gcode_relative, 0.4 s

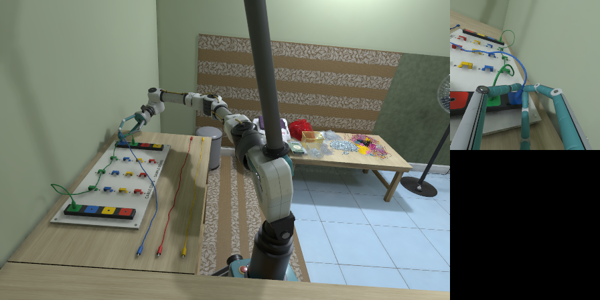R 633 -599 65, 65 70 -30, 71 -70 -10, 3, tips 0 -15 199, 2 0 199, -5 4 199. Base. Camera 466 718 732, -25 -83 -49, -97 24 8

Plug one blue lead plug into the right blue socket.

G91 G1 X0.0 Y0.0 Z0.0 A0.0 B0.0 C0.0 S5.8
